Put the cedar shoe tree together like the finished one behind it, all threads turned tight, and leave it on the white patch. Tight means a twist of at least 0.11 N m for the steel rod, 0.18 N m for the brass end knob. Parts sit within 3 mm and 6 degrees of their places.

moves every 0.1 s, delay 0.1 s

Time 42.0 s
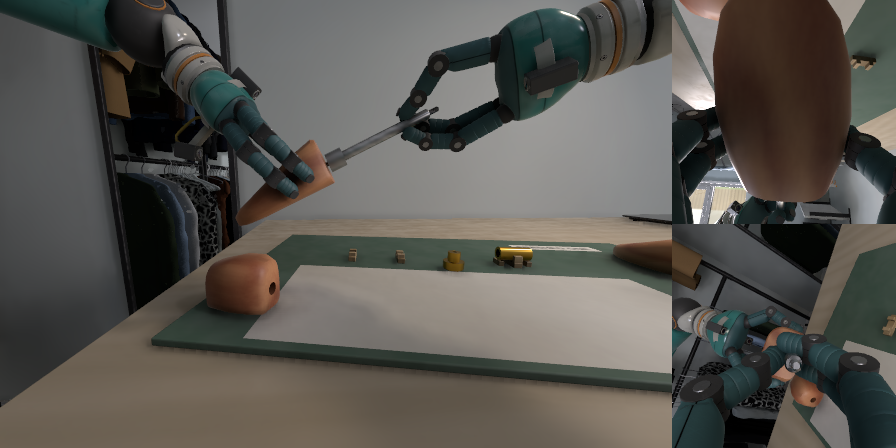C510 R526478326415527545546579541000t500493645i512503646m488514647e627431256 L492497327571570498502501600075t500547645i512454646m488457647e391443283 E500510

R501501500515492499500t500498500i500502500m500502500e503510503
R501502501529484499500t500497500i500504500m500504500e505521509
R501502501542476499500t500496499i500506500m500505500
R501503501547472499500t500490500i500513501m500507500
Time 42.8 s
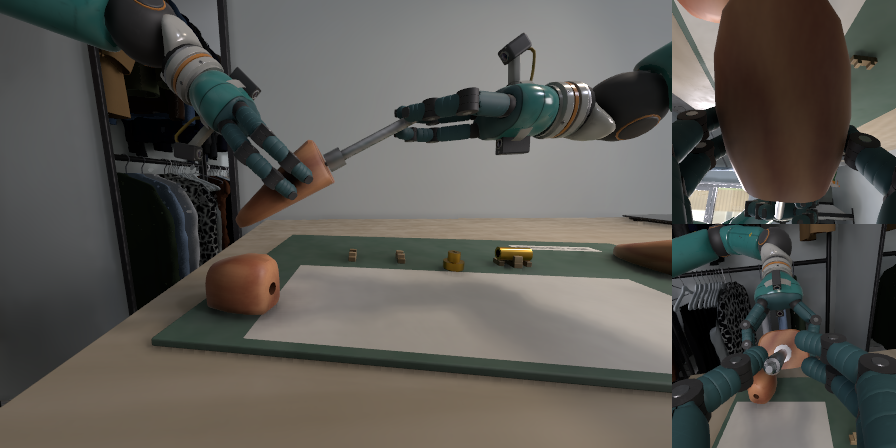C510 R526479327400505495494485599025t500477645i512517647m488520647e620441275 L492497326571570498503500600075t500547645i512454646m488457646e391443283 E500510

R499498502547473500500t500503501i500501500
R498497502547473500500
R499498502547473499500t500503500e475496520
R498497502548473499500
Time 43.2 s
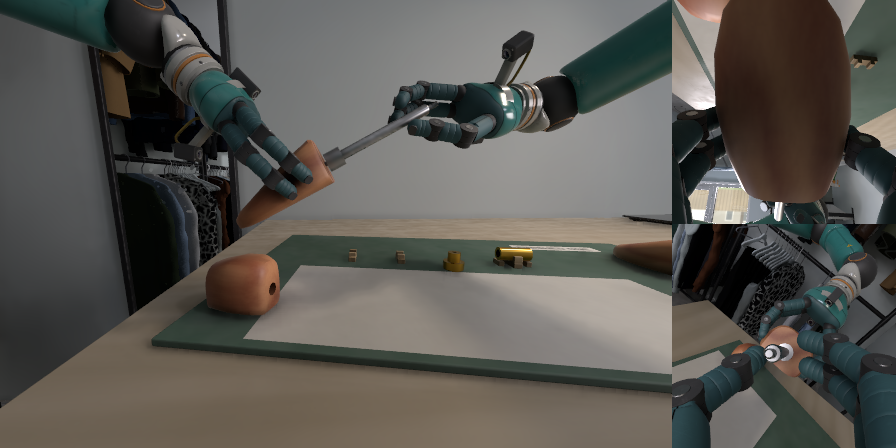C510 R526479327410522464460427556022t500480646i512518647m488519647e609441285 L492497326571570498503500600075t500547645i512454646m488457646e391443283 E500510

R498497501547473499500
R498497500547473499500e484485505
R498497499548472499500
R498496499548472500500
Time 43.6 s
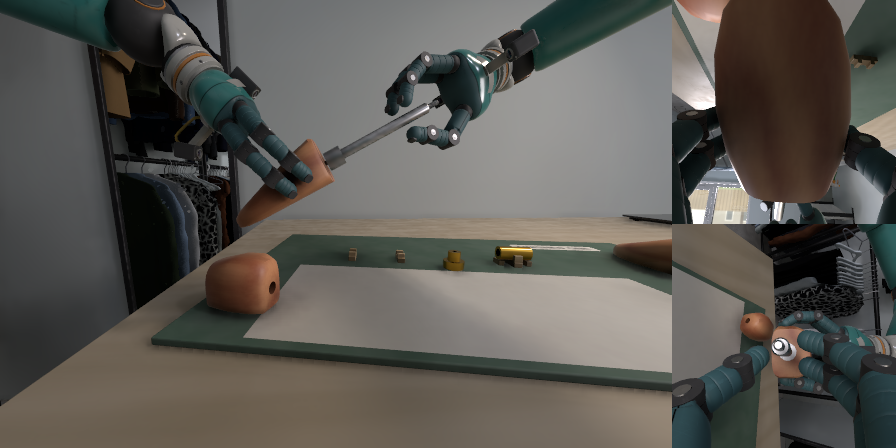C510 R526478327428555457450416476021t500480645i512518647m488519647e602435288 L492497326571570498503500600075t500547645i512454646m488457646e391443283 E500510

R498497498547473500500e502480489
R499498497547473499500
R499498497548473499500
R500499497548473499500
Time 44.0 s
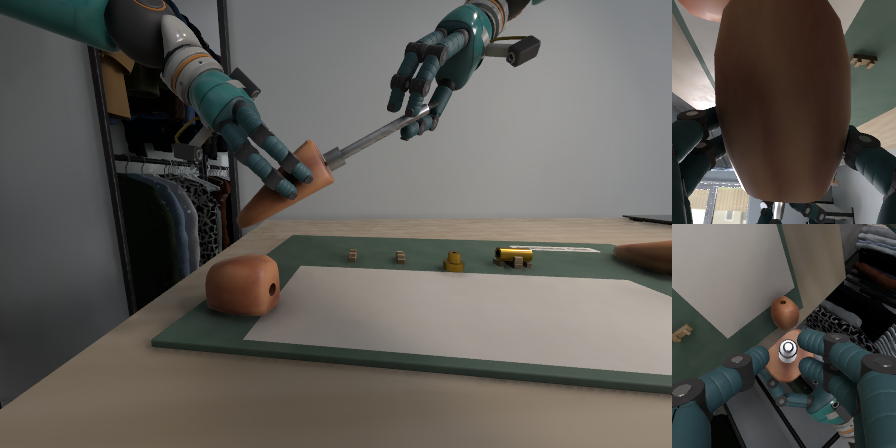C510 R526478327444580480474460412021t500480645i512518647m488519647e605428281 L492498326571570498503500600075t500547645i512454646m488457646e391443283 E500510

R500498497548473499500
R500499496548473499500e524497474
R501500496547473499500e524501474
R501501496547472499500e526507474
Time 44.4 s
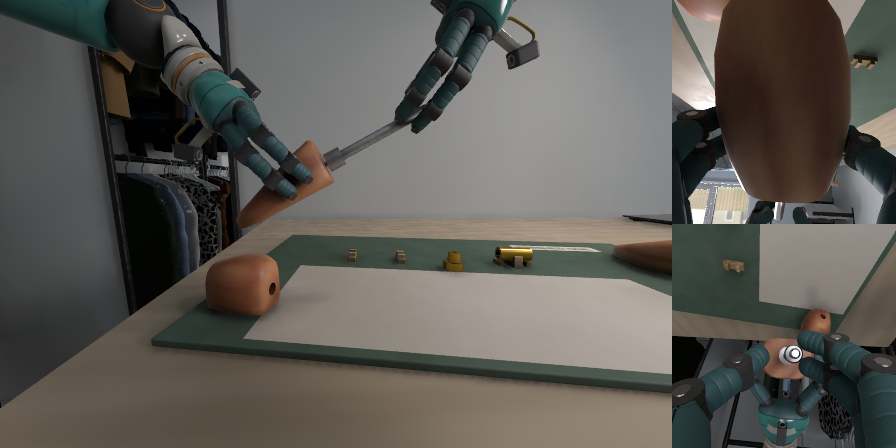C510 R526478327447583518514529405021t500480645i512518647m488519647e615427271 L492497326571570498503500600075t500547645i512454646m488457646e391443283 E500510

R501502497546473500500
R501502497539478500500
R501501498530483500500
R500500499516490500500
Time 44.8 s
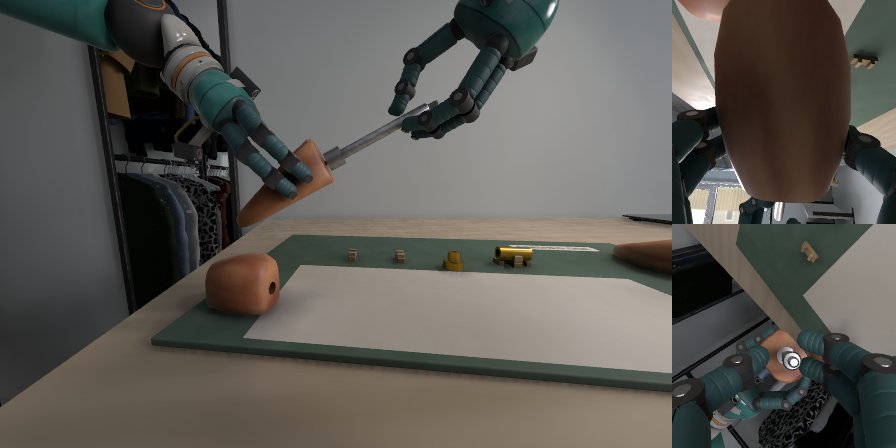C510 R526478326437565542541574447021t500480645i512518647m488519647e625433262 L492497326571570498503500600075t500547645i512454646m488457646e391443283 E500510

R500500500505497500500
hold
hold
R501501499t500504500i500495500m500496500
R501502498m500495500
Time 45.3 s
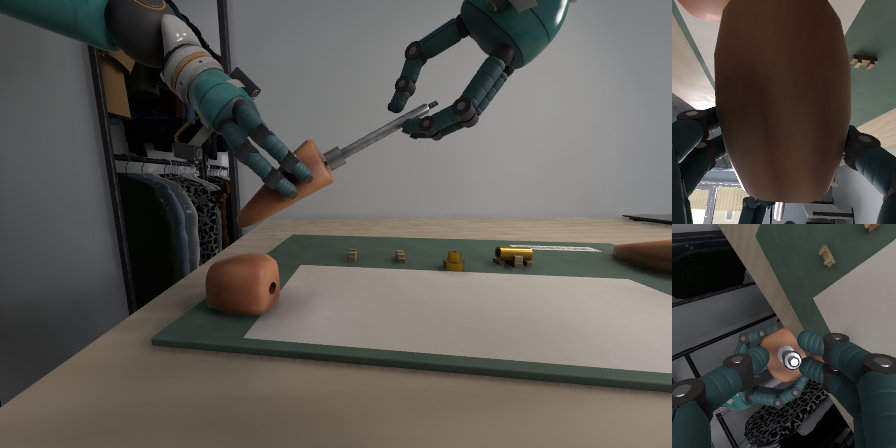C510 R526478326436563544542576451021t500480645i512518647m488519647e626433261 L492497326571570498503500600075t500547645i512454646m488457646e391443283 E500510

R501502498t500505500i500495500m500495500
R501501498t500505500i500494500m500495500
Rt500505500i500495500m500495500
R500500499499500500500t500505500i500494500m500495500
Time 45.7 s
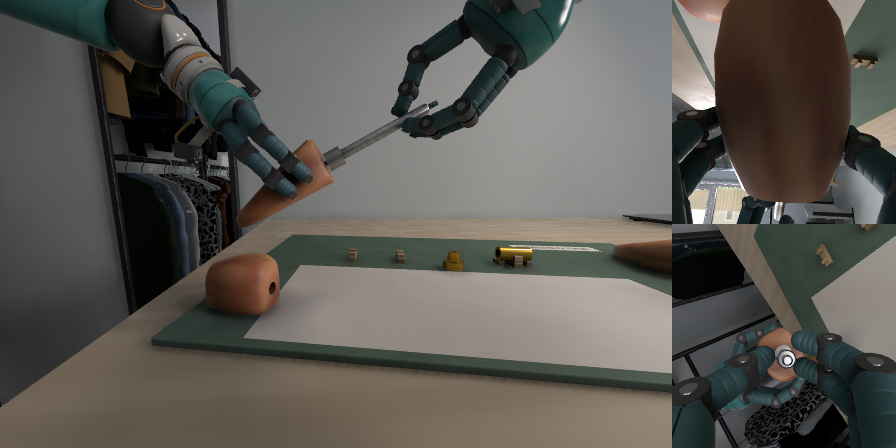C510 R526479325436563544542576451010t500486645i512512647m488513647e626434261 L492497326571570498503500600075t500547645i512454646m488457646e391443283 E500510

Rt500505500i500494500m500495500
Rt500499500i500494500m500494500
R500500500498502500500t500504498i500497498m500497498
R500500500495503500500t500511495i500492496m500492496
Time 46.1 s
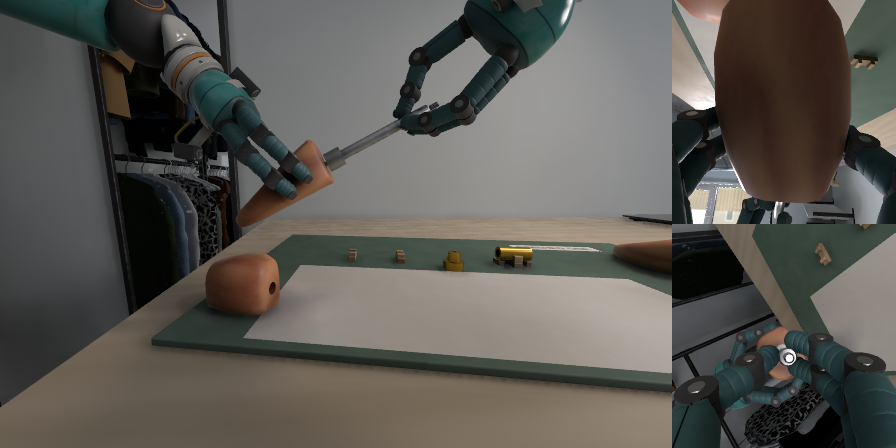C510 R526479325436564543542576450004t500487646i512507648m488509647e626433261 L492497326571570498503500600075t500547645i512454646m488457646e391443283 E500510

R499500501490506500500t500519491i500489494m500489494
R499499501483510500500t500520490i500487493m500487494
R499499502470517500500m500486494e483486515
R499499503459524500500i500487493m500485493
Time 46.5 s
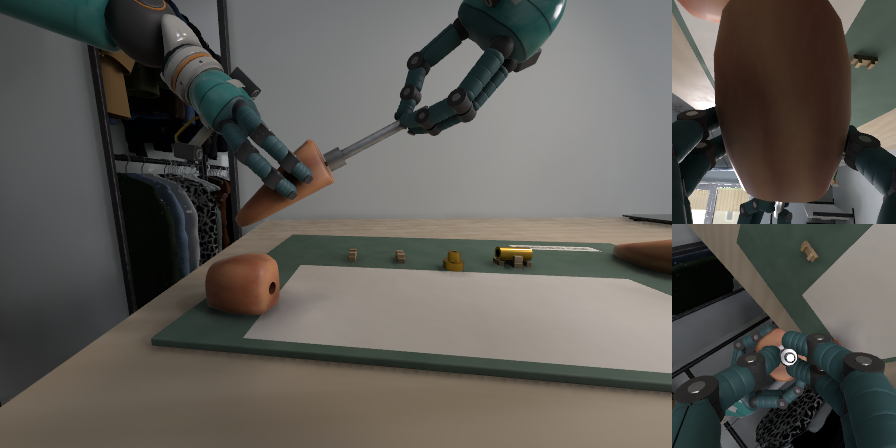C510 R526479325441572536534563431000t500490645i512506646m488509646e622430265 L492497326571570498503500600075t500547645i512454646m488457646e391443283 E500510

R499499504454527500500 L500499500500499499500
R500500504453527500500i500487494
R500500503453527501500e475496524
R500501503453527501500
